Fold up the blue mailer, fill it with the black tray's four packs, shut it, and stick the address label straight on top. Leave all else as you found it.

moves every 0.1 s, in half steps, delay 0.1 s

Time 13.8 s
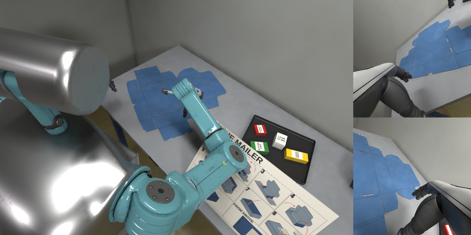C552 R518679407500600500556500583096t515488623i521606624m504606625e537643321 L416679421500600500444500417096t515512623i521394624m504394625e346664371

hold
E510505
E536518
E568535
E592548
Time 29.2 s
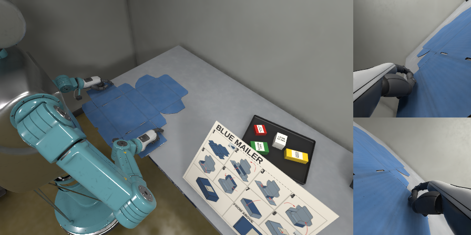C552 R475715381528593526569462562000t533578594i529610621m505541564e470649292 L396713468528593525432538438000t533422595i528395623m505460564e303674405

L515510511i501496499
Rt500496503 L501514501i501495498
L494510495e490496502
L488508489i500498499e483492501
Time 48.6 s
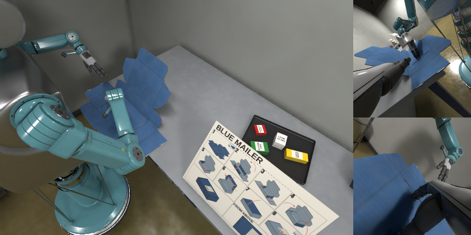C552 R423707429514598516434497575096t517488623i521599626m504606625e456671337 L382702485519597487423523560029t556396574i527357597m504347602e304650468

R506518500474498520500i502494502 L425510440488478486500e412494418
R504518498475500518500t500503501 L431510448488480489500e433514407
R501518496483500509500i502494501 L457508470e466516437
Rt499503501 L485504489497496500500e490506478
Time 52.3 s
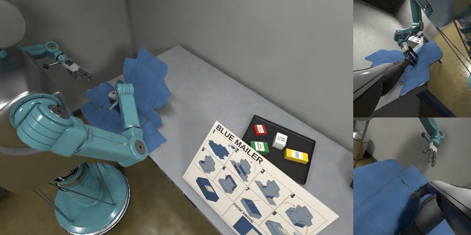C552 R424707429499600502434498575095t515492623i521596627m504607625e458669343 L367703473530594484417534545029t556396574i527357597m504347602e284648450

Ri501502499
Ri501503499 Lt500502502i500503503m500505505
Lt500508509i501510510m500535522
Ri501501500 Lt495514515i502523519m500590514
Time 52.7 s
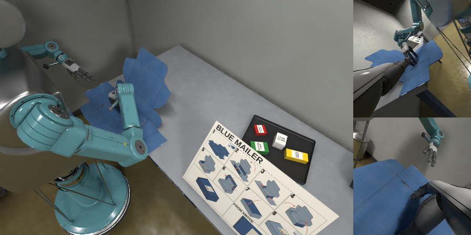C552 R424707429499600502434498575095t515492623i521596626m505607625e458669343 L367703473530594484417534545027t555397575i527358599m504350605e284648450

Rm500499501 Lt486519517i502528520m501605470
Lt480516511m501573441
Ri501502500 Lt484512506
Lt491504500i500505502m500502478
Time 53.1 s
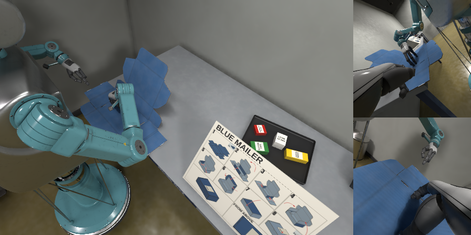C552 R424707429499600502434498575095t515492623i521596626m504607625e458669343 L367703473530594484417534545000t538416593i529386620m505460576e284648450

Ri501503499 Lt496503500i500503501m500500493
Rt500501500m500499501 Lt500503502
Lt500503502
Ri500501500 Lt500502501
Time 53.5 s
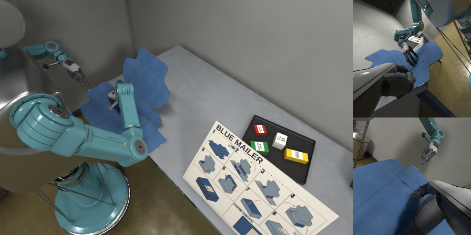C552 R424707429499600502434498575096t515491623i521598626m504607625e458669343 L367703473530594484417534545000t533420594i529390621m505460564e284648450

Ri500501500m500499501
Ri500505499
Ri500506498
Ri500506498m500498501
hold
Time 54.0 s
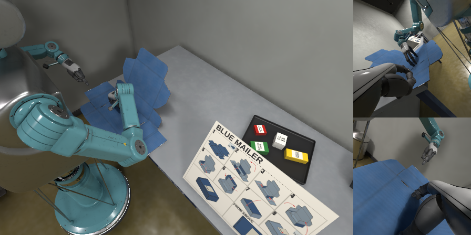C552 R424707429499600502434498575096t515491623i522603625m504607625e458669343 L367703473530594484417534545000t533422595i529390621m505460564e284648450

hold
Rm501498501
hold
hold
hold
hold
Rm501498502
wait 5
Rm500498501
hold
hold
hold
hold
Rt501502500
hold
hold
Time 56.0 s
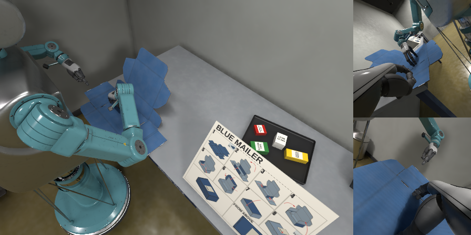C552 R424707429499600502434498575096t516491622i522606624m504607625e458669343 L367703473530594484417534545000t533422595i529390621m505460564e284648450

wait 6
Rm500498502
hold
hold
L489510458495494485500
L476518416490486472500
L468520395487482467500
L469518397487482467500
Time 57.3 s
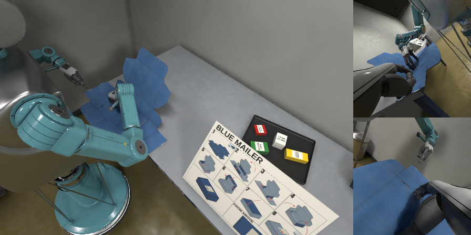C552 R424707429499600503434497575096t516491622i522606624m504606626e458669343 L365704465540590482419543539000t533422595i529390621m505460564e280651438

L472520397487482467500
L474522398487482467500
L482530400487484467500e519510393
L495540407487484467500
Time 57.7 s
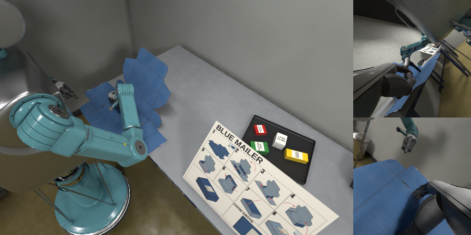C552 R424707429499600503434497575096t516491622i522606624m504607626e458669343 L359708442563576482428565524000t533422595i529390621m505460564e279655409

Rm501497501 L517558418490484467500
L535572429493484466500e561550471
L546580434493486466500e570558494
L549576442494486471500e584562500
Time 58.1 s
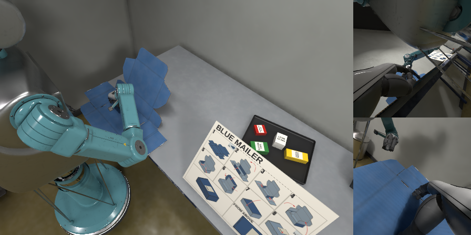C552 R424707429499600503434497575096t516491622i522606624m504607625e458669343 L363718425582556486445583510000t533422595i529390621m505460564e289662395

L559550467496490480500e572548503
L563520493
L556496507500502503500
Rm500498501 L540478509500502506500
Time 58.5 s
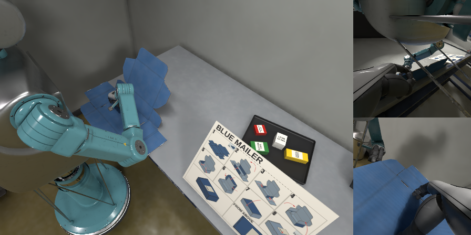C552 R424707429499600503434498575096t516491622i522606624m504606625e458669343 L375728417590542491459591504000t533422595i529390621m505460564e303672395

L520462507501500514500
Rt500501501 L505448507502500521500e445458474
L499440510503500530500e430446482
L501438514502500534500e429442492
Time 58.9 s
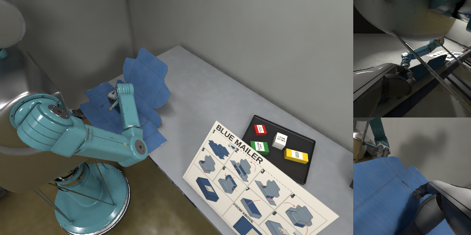C552 R424707429499600503434498575096t516491622i522606624m504606625e458669343 L380722419586550491450586506000t533422595i529394622m505460564e298667391

L505442518505500537500i500495498
L508446521505502537500i500494498
L515450525505504537500i500493498
L520454529505506537500
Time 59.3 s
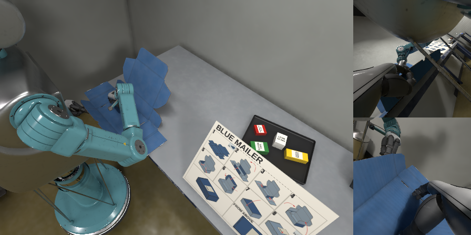C552 R424707429499600502434498575096t515491623i522606624m504606625e458669343 L380711422569572492428569509000t533422595i529394623m505460564e284656394

L526460531503506535500i499493497e464480624
L530464532504506531500e492500601
L536472538504508531500i498492497e524530572
L541482545506512532500i498491497e549552563
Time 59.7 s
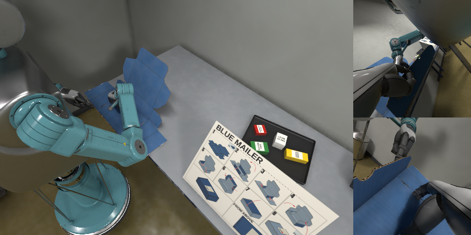C552 R424707429499600502434498575096t515491623i522606624m504606625e458669343 L384703427547588492414548516000t533422595i530394622m505460564e277652416

Rt501501500 L541496550507516531500i498491497e565558572
L539508549507518528500i497493497
L535518542504516522500i497494497
Rm501499501 L529524534502512515500
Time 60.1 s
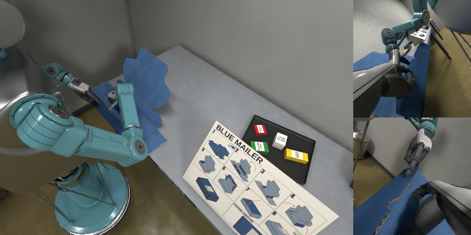C552 R424707429500600502434498575096t515491623i522606624m504606625e458669343 L391702436527596492409528529000t533422595i530387620m505460564e288662431

L518520522500506508500i497498499
hold
L505512507502498504500i494502502
Li493503502
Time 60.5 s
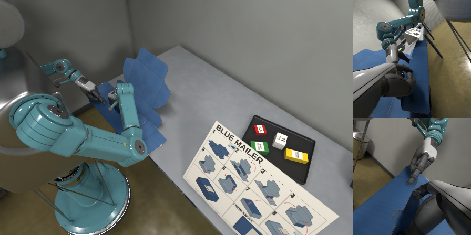C552 R424707429500600503434498575096t515491623i522606624m504606625e458669343 L394704440521597491410523536000t533422595i533384618m505460564e294665439

Rm502499502 L491498498i493502501
L474478487i492502501
L458472478i493504502
Rt501501500 L447480469i496505502e450466469
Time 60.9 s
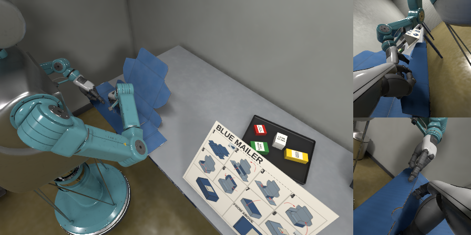C552 R424707429499600503434498575096t516491623i522606624m505606625e459669343 L392701439521598492410522536000t533422595i528385619m505460564e292663438

L442498466i497506502e447462457
L443512465i498505502e447458455
Rm500499501 L459514474i500504501e464468468
Li504500500
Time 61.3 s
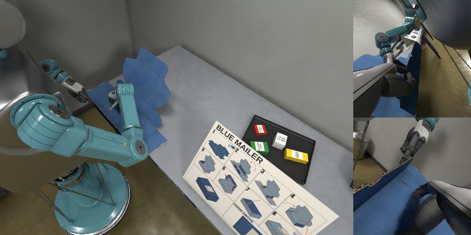C552 R424707429499600503434497575096t516491622i522606624m505606626e459669343 L380699431520598493409521536000t533422595i524391621m505460564e280655431

Rt500501500 L496502499i505499499
hold
Li502499500
hold
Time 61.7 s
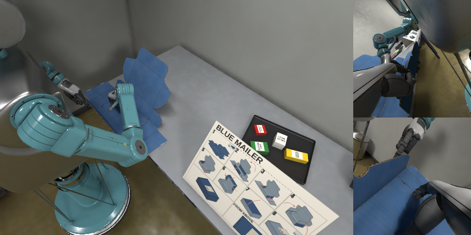C552 R424707429499600503434497575096t516491622i522606624m504606626e458669343 L378700430519598493409521535000t533422595i528391621m505460564e278653429

Rm500499500
hold
hold
hold
hold
